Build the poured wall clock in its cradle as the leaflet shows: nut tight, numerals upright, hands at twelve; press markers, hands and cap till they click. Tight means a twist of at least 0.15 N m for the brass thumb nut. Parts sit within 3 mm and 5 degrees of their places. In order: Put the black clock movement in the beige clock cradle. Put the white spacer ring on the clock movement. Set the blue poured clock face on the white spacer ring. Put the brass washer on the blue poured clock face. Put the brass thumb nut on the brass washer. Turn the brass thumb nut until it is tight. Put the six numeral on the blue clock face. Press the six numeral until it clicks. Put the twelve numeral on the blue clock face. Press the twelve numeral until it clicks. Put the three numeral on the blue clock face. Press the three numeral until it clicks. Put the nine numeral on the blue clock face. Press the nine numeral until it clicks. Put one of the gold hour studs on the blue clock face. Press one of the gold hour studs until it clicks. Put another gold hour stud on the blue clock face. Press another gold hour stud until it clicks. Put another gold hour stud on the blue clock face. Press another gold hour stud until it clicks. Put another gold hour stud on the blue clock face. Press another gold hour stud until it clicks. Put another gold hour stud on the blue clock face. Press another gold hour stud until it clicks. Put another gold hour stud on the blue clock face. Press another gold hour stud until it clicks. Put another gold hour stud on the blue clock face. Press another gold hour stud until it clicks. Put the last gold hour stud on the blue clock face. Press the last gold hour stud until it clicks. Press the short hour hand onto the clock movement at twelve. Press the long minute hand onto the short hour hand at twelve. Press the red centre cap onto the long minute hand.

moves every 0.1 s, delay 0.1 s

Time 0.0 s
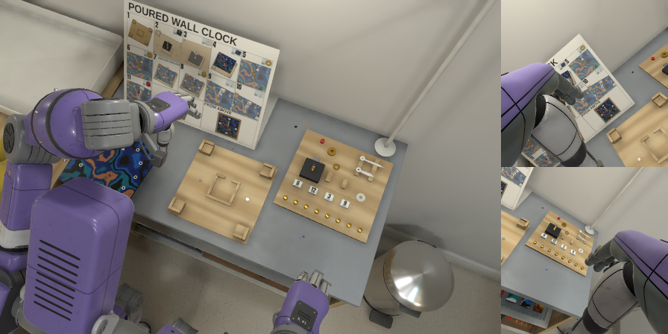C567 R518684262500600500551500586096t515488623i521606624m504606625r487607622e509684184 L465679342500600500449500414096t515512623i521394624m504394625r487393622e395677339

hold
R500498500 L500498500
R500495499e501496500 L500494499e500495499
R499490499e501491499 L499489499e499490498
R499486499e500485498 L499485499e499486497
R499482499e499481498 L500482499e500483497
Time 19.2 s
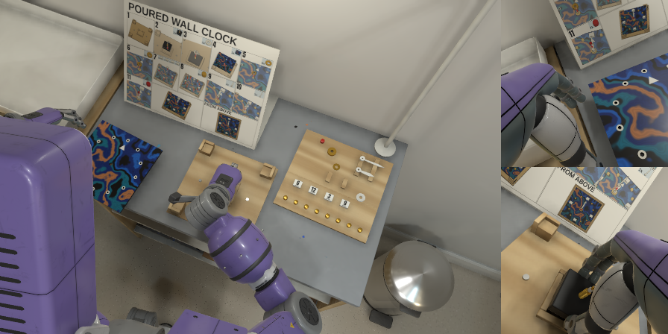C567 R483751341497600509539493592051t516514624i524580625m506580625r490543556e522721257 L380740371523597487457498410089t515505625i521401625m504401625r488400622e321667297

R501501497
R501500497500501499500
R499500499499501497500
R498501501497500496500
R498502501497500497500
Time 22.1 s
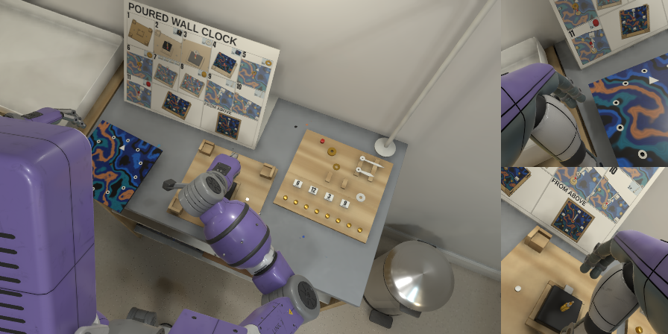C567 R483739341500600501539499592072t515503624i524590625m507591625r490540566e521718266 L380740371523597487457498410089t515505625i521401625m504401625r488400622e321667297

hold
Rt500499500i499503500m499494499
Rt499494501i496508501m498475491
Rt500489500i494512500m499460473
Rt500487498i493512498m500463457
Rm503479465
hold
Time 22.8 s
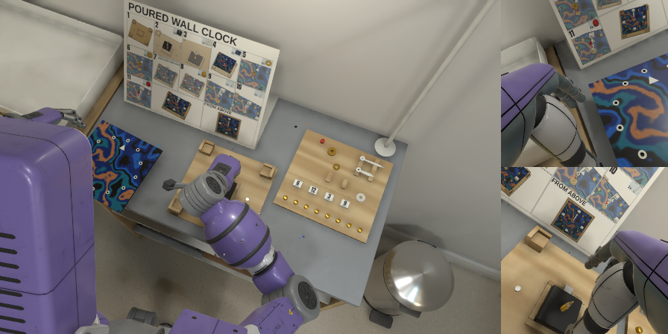C567 R483739341500600501539499592069t515493624i518603625m505550598r490540566e521718266 L380740371523597487457498410089t515505625i521401625m504401625r488400622e321667297

Rm500498493
Rm500500494
hold
hold
hold
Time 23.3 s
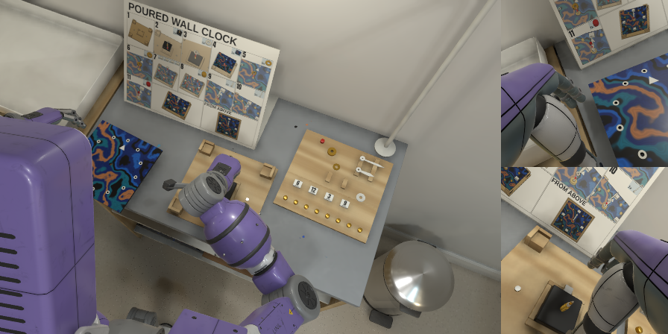C567 R483739341500600501539499592071t515488623i516604624m506544575r490540566e521718266 L380740371523597487457498410089t515505625i521401625m504401625r488400622e321667297

hold
R520498499499498500500t500510502i499497501
R541496497499496500500t500515502i499491501
R553497496500495500500t500516499i500488501
R554499497500494500500t500512492i500489497e536481471
R553500497500494500500t500511485i500490491e534478472
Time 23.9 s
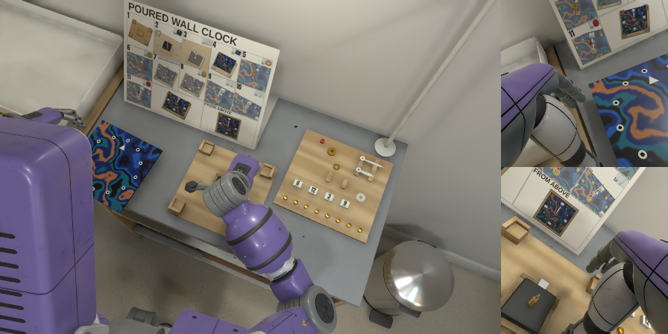C567 R497738340500600501535499594052t515502624i515594626m506544574r490540566e531714259 L380740371523597487457498410089t515505625i521401625m504401625r488400622e321667297

R553500497500494500500t501510485i501489484
R553500496500494500500t501510489i501489485
R553499497500494500500t500505495i501490491
R554500497500495500500t500503498i500497497
R553500497500495500500t501505500i501496500
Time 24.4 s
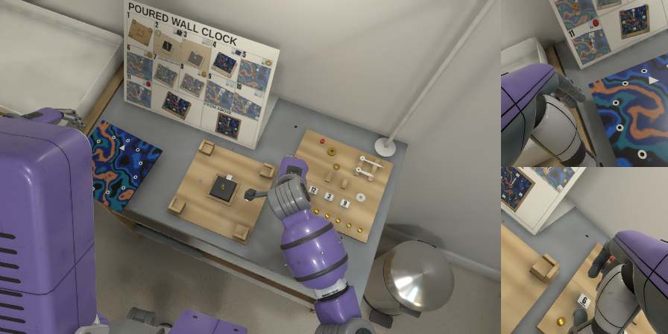C567 R525738338500600500523500597027t516518607i516576608m506544574r490540566e546703245 L380740371523597487457498410089t515505625i521401625m504401625r488400622e321667297

R553500497500494500500t500502500i500499500
R552500497500494500500t500504499i501495498m500500498r500501499
R553499497500495500500t500502500i500498500m500499500r500501500
R552500497500495500500t500501500i500497500
R549505497500495500500t500498501i500500501m500500501r500500501
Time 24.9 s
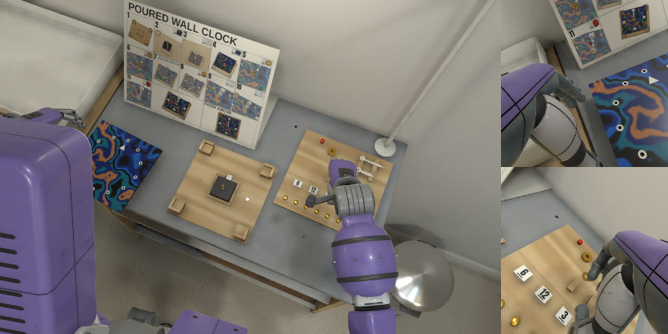C567 R554738337500600500513500599020t516522606i517571607m506544573r490541565e552693238 L380740371523597487457498410089t515505625i521401625m504401625r488400622e321667297

R543511497t501500500
R531519498500497499500
R520525499t500501500
R511528499500498500500
R505525499
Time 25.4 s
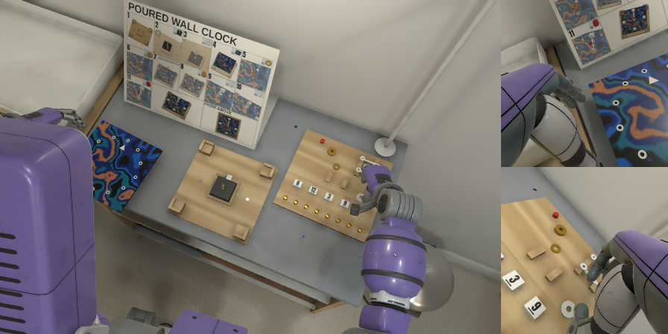C567 R574746336500600500507500600019t517523606i517570608m506544574r490541566e552693241 L380740371523597487457498410089t515505625i521401625m504401625r488400622e321667297

R501515500500499499500
R500505500
hold
hold
R500508500
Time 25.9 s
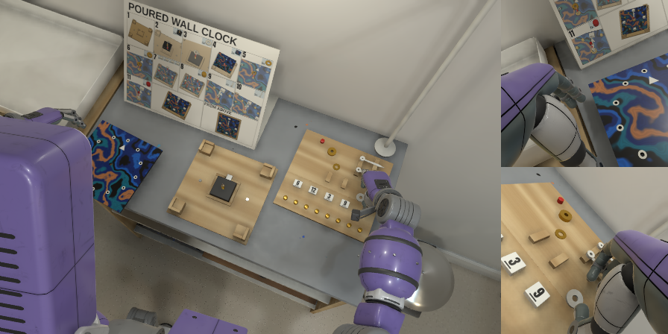C567 R575753335500600500505500600019t517523606i517571608m506544574r490541566e550696243 L380740371523597487457498410089t515505625i521401625m504401625r488400622e321667297

R500516500
R500515501
R500510500
hold
hold
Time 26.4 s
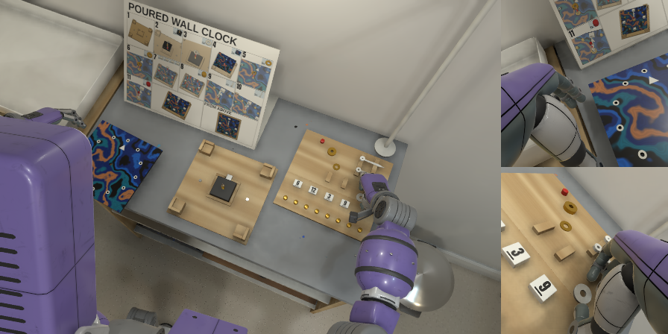C567 R575758336500600500505500600019t517523606i517571608m506544574r490541566e549698244 L380740371523597487457498410089t515505625i521401625m504401625r488400622e321667297

hold
Rt501506500i501495500
Rt501511500i501490500
Rt500502499i500498499r500500499
Rt500503498i500497498m500500497r500500497
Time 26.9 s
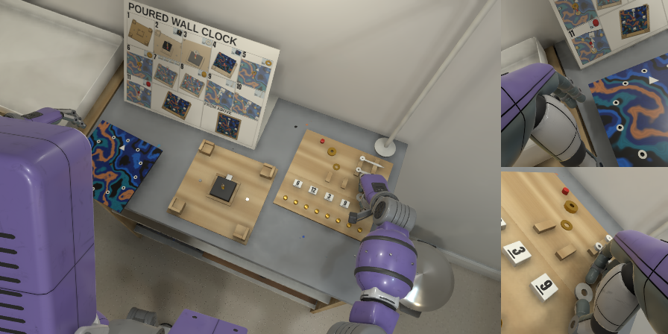C567 R575758335500600500505500600009t517530607i518564608m506544574r490541566e548698244 L380740371523597487457498410089t515505625i521401625m504401625r488400622e321667297

Ri500498499
Rt500503499m500500497r500500497
Rt500498501i500502501m500500503r500500502
Rt500500501i500499500m500500502
Rt501504499i501496499m500500499r500500499
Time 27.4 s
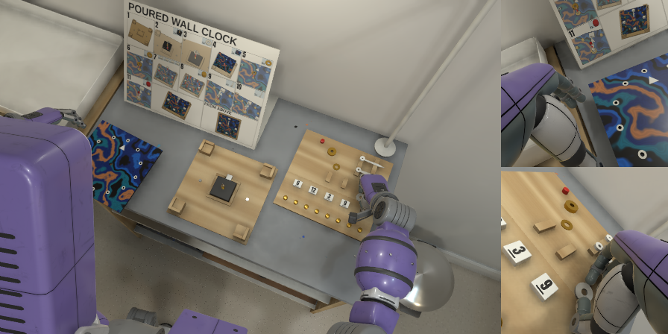C567 R575758335500600500505500600010t517529606i518565607m506543573r490540564e548698244 L380740371523597487457498410089t515505625i521401625m504401625r488400622e321667297

Rm500500497
Rt500499501i500501501m500500502r500500501
Rt500502500i500499500m500500502
Rt500504499i500496499m500500499r500500499
Ri500497499
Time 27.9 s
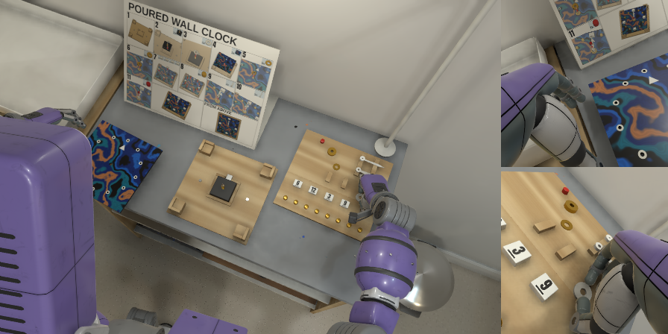C567 R575758335500600500505500600008t518530606i518563607m506543573r490540565e549698244 L380740371523597487457498410089t515505625i521401625m504401625r488400622e321667297

Ri500496499m500500497
Rt501505498m500500497r500500497
R500499500m500500497
R500497500t500505498i501495498m500500497r500501497
R500494500
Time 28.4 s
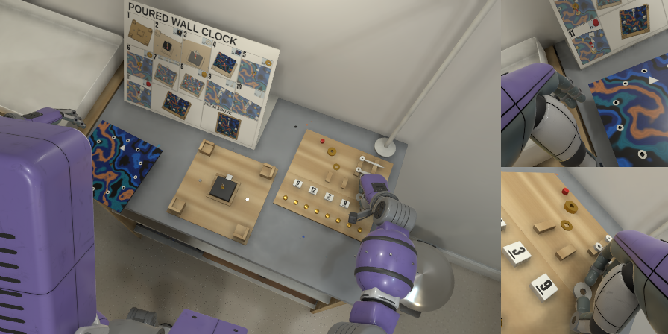C567 R575758335500600500505500600008t518531606i518563608m506544568r490541560e549698244 L380740371523597487457498410089t515505625i521401625m504401625r488400622e321667297

R500491500m500500497r500501497
R500493500
R500497500
Rm500501498r500501499
hold
hold
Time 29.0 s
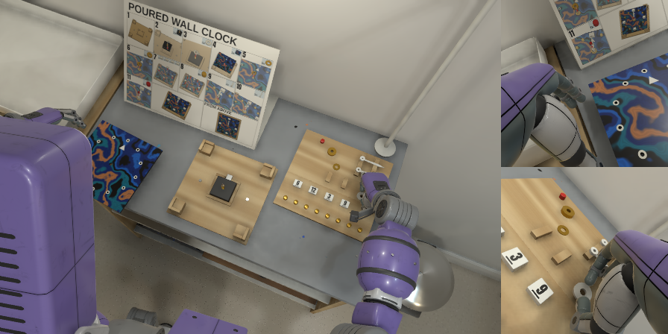C567 R575755335500600500505500600008t517531607i518563608m506544564r490542556e549697243 L380740371523597487457498410089t515505625i521401625m504401625r488400622e321667297

R498486501t501508497i501493497
R494472501t501509496i502491496
R485469501e509486491
R475476501
R467484502
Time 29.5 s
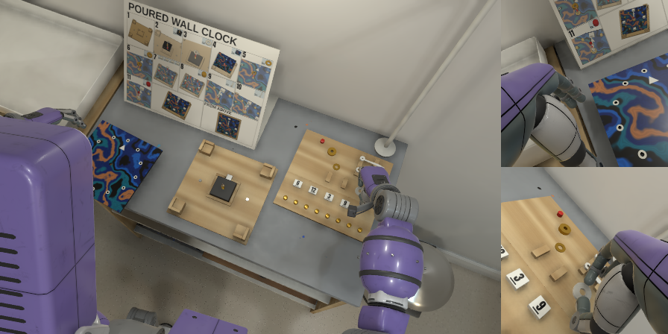C567 R571745336501600500505500600008t518531607i519563608m506545563r490543556e552693241 L380741371523597487457498410089t515505625i521401625m504401625r488400622e321667297

R462492503500500501500
R460498502
R459500502
R459500503
R459501503
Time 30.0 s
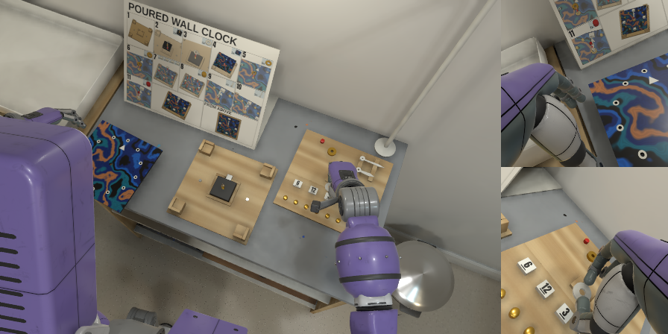C567 R550742337500600500505500600008t518531607i519563608m506545563r490543556e552694238 L380740371523597487457498410089t515505625i521401625m504401625r488400622e321667297

R459500503
R459500502
R459500502
R459500503
R458500503
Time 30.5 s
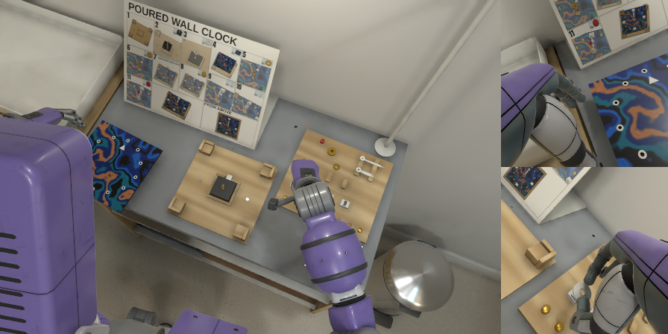C567 R528742338500600500505500600008t518531607i519563608m506545563r490543556e548700242 L380740371523597487457498410089t515505625i521401625m504401625r488400622e321667297

R460500503
R459500503
R459500502
R459501502
R459500503
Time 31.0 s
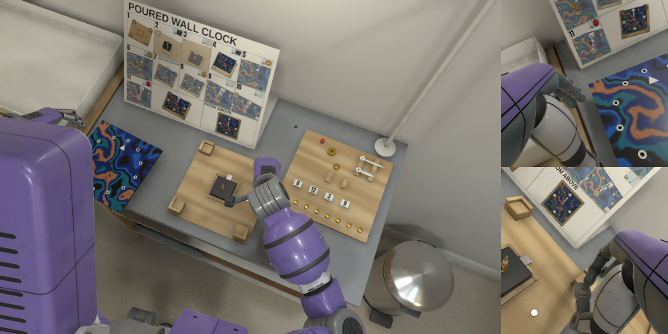C567 R505742340500600500505500600008t518531607i519563608m506545563r490543556e540708250 L380740371523597487457498410089t515505625i521401625m504401625r488400622e321667297

R459500503
R461501502e480510518
R466506502e482508514
R476510502
R488508500
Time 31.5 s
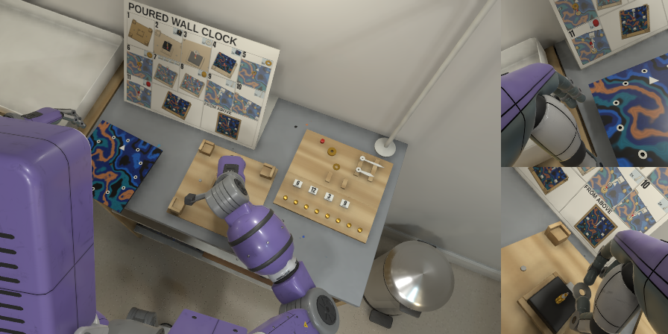C567 R485743341500600500505500600008t518531607i519563608m506545563r490543556e530715259 L380740371523597487457498410089t515505625i521401625m504401625r488400622e321667297

R496503500
hold
hold
R501501499
R502503499
R502506499
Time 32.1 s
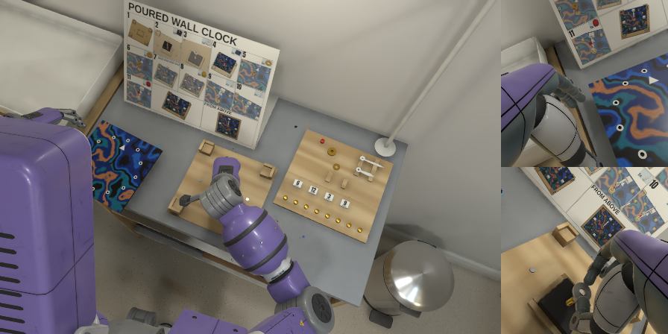C567 R483745341500600500505500600008t518531607i519563608m506545563r490543556e528716260 L380740371523597487457498410089t515505625i521401625m504401625r488400622e321667297

R501508500
R500509500
R500509500
R500508500
R500508500
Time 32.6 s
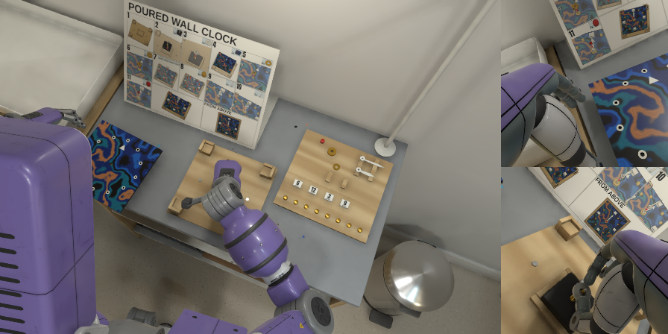C567 R484749341500600500505500600008t518531607i519563608m506545563r490543556e527717258 L380740371523597487457498410089t515505625i521401625m504401625r488400622e321667297

R500508500
R500509500
R500509500
R500508500
hold
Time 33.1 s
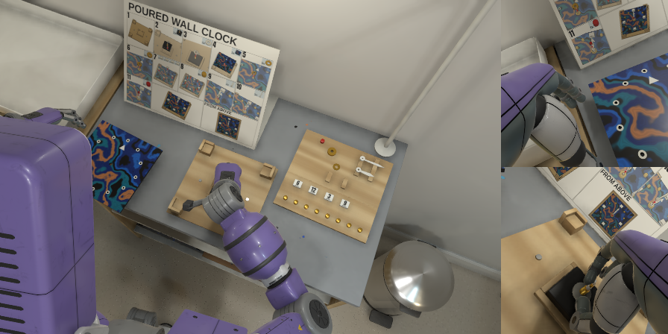C567 R484754341500600500505500600008t518531607i519563608m506545563r490543556e527718257 L380740371523597487457498410089t515505625i521401625m504401625r488400622e321667297

hold
hold
Rt500505498i500495498
R500499500t500500499i500499500
R500498500t500499500i500501500
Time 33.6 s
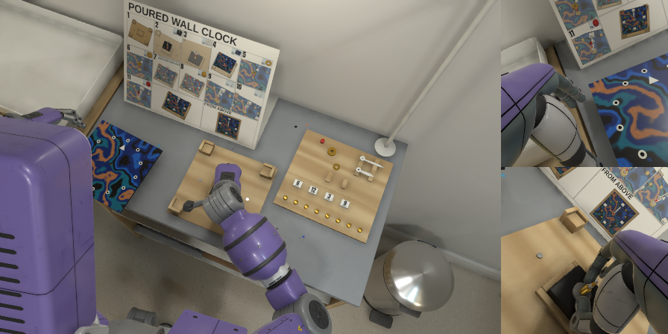C567 R484755341500600500505500600008t518531607i518563608m506545563r490543556e526719256 L380740371523597487457498410089t515505625i521401625m504401625r488400622e321667297

Rt500498500i500502500
R500498500t500497501i500503500
R500496500t499493501i499507500m500499504r500499504
R500490500t498489500i498512500m500498507r500498506
R500484500t498488504i497515505m500498507r500498507
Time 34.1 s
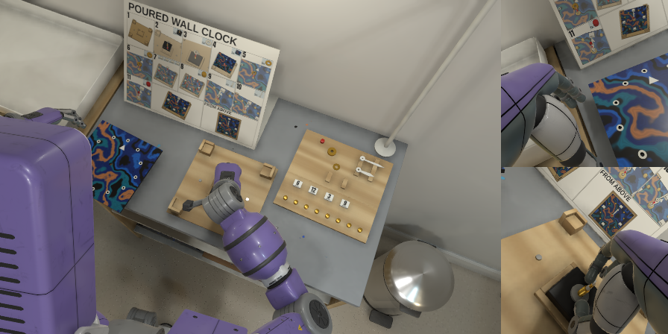C567 R484753341500600500505500600016t517525607i518568608m506544565r490542558e527718256 L380740371523597487457498410089t515505625i521401625m504401625r488400622e321667297

R500482500t497485511i498517513m500500506r500499505
R499481500t499484516i499514516m500501504r500500504
R493475500500503501500t502480512i500515511m500501503r500500502
R485470501501505503500i500511504
R472478501501507504500t501493501e482504519
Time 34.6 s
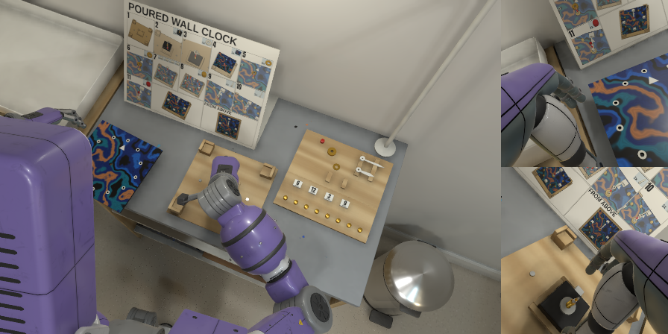C567 R482741341499600500508500600055t516499624i515595625m506543573r490540566e527717260 L380740371523597487457498410089t515505625i521401625m504401625r488400622e321667297

R460491501501509505500t499497500e472509519
R454498501502511506500t498499500e465513517
R454499501502511507500e462513514
R455500501502511507500e460511512
R453501501502512507500e457509510
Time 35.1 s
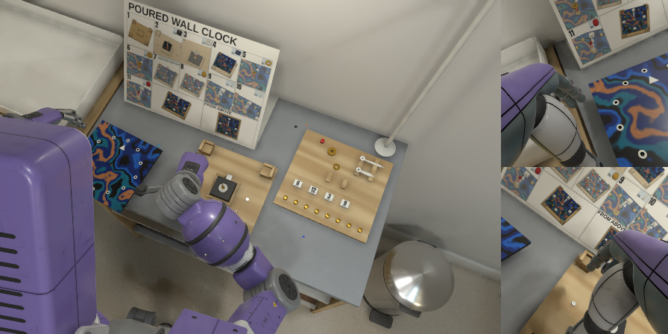C567 R459737342488599505526499596062t515495624i515599625m506543574r490540566e512721269 L380740371523597487457498410089t515505625i521401625m504401625r488400622e321667297

R454501501502512506500e458507508
R454501500502511506500e458505507
R462506500501510505500e466505502
R471511500501508505500
R485508500
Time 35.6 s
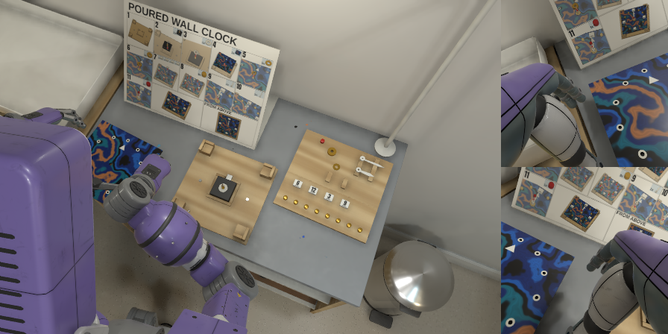C567 R436739342479597511546500589062t515495624i515599625m506543574r490540566e490725273 L380740371523597487457498410089t515505625i521401625m504401625r488400622e321667297

R495502500
hold
hold
R500506500 L500505501
R500512500 L500510502
R499516501 L501515501
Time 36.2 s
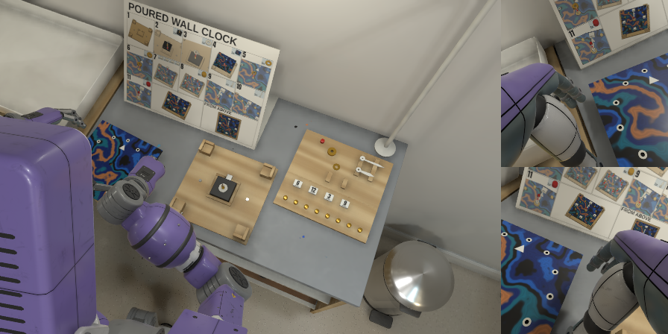C567 R433740343477597512547500588062t515495624i515599625m506543574r490540566e486726272 L380741371523597487457498410089t515505625i521401625m504401625r488400622e321667297

R498518501 L502518500e504502507
R498516501 L503517498e503502505
R498511501 L502510499
R496507502 L503507497
R494504503 L506504497
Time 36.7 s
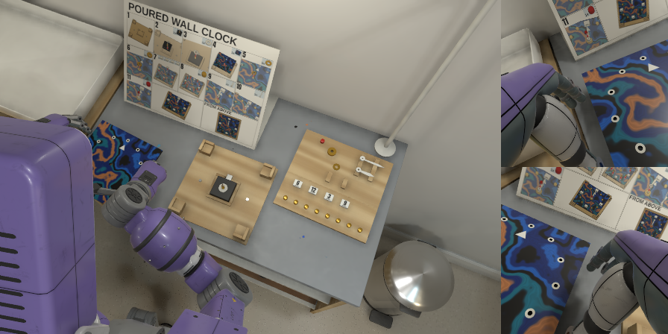C567 R432749343477597512547500588062t515495624i515599625m506543574r490540566e487728269 L381749371523597487457498410089t515505625i521401625m504401625r488400622e323670299

R493501504 L507502497
R494500504 L506501497
R495500502e500496506 L505500497
R495499502t503500500e504495508 L505500497t502501500
R497497501t505500501e504495508 L504498498
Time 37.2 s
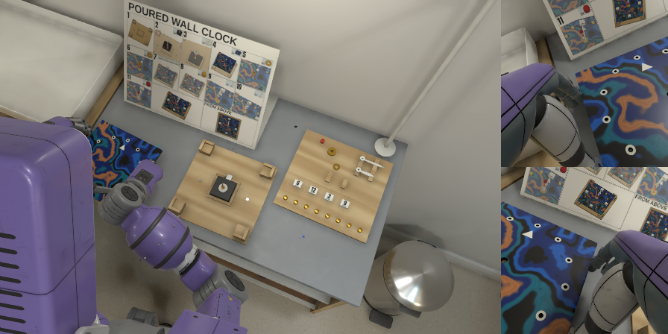C567 R430750344478597512548500588062t511494624i513599625m506543574r490540566e485727271 L383750370522597488458498409089t512505625i519401625m504401625r488400622e323670300

R498493501t506500501i503500501e504495508 L504494498t505501500
R499485500t508500501i504500501e503495508 L505485498i503500501
R503478500 L509479497t507501500i504500501
R512477498501499501500t507500501 L518479495t507502499
R523480497t504501500i502500500 L529482492500500499500t508502499i505501500
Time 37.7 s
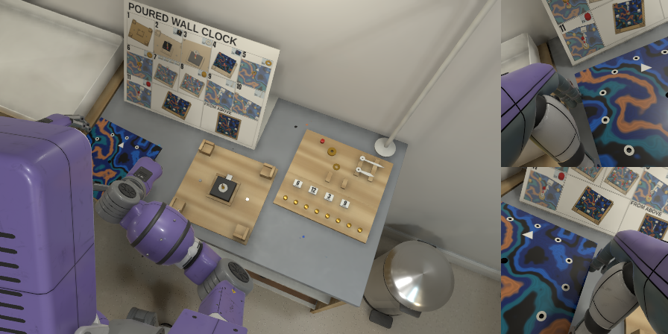C567 R431745344478597512548500588062t511494624i513599625m506543574r490540566e487725275 L384745369522597488458498409089t511505624i518400626m504401625r488400622e322668299

R534488495500498500500m500500499r500500499 L540489490i505501500
R540495494e535500488 L546495489500499499500t508502500i506501500
R541498493500498501500t505501501i502499501e536500484 L548498488
R542499493500498501500e533502479 L549499487500499500500t507502500
R542499493500497500500 L549500487
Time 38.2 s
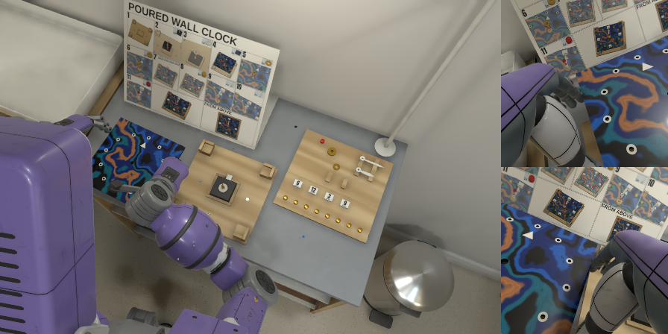C567 R450739341477597511546500589062t509495624i512599625m506544573r490540565e502725270 L403740365523597489460499408090t514506624i521401625m504401625r488400622e325671303

R541498493 L548499488499500499500t507501500
R542499493501498501500 L549499487499499499500i504500500
R542499493501498501500m500500499 L548499487500499499500t507501501
R541499493501497500500 L548499487e529516521
R540499493 L547499487500500499500e531515521
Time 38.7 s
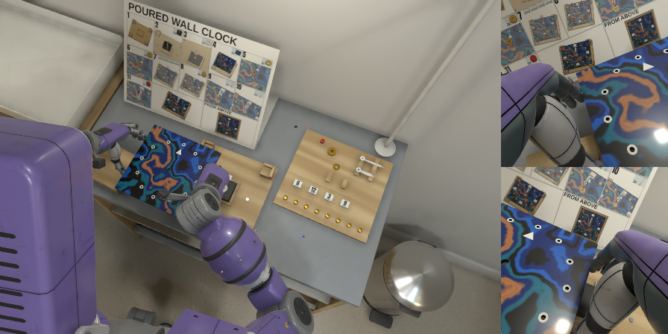C567 R474739337477597511543500590062t509494624i512599625m506543573r490540565e520723257 L426740360523597489463498407090t515506624i521401625m504401625r488400622e337680314

R542498493500498501500 L549499487500499499500e536517521
R541499493500498501500 L548499487t504501500i502500500e537517519
R541499493500498501500 L548499487500500499500t501500500i500501500e539516517
R538501493500498501500 L545501488500499499500e539515514
R527505495501498500500 L533506490t501500500i501500500
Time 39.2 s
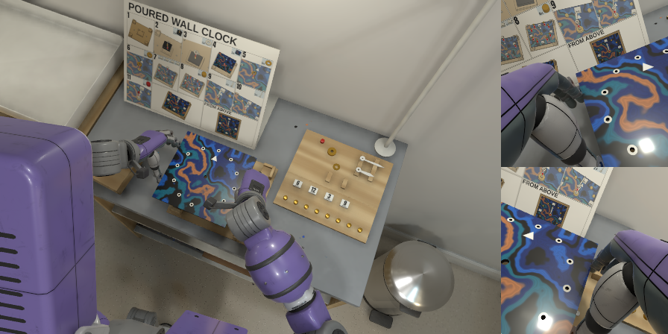C567 R498739333477597510541500591062t509495624i511599625m506543572r490540565e536714243 L449740354523597490465499406090t514506625i520402625m504401625r488400622e354688324

R514510498 L520510493
R502508500 L509508496
R498503500
R497500500
R497499500500499501500
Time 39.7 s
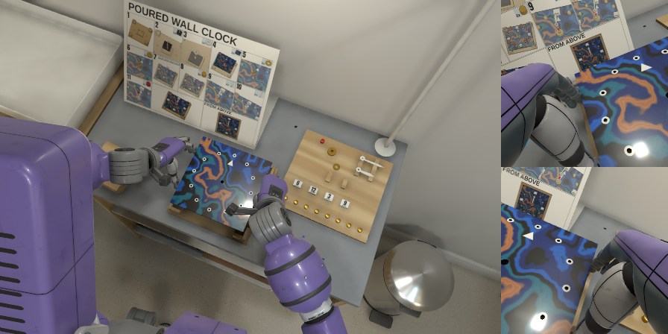C567 R506743332477597510539500592062t510494624i512599625m506543572r490540565e540710237 L458743352524597490467499406090t511506625i518401625m504401625r488400622e363692326

R497499501 L503499498
hold
hold
R497501500 L503500498499501500500
R496503500499500501500 L503502499
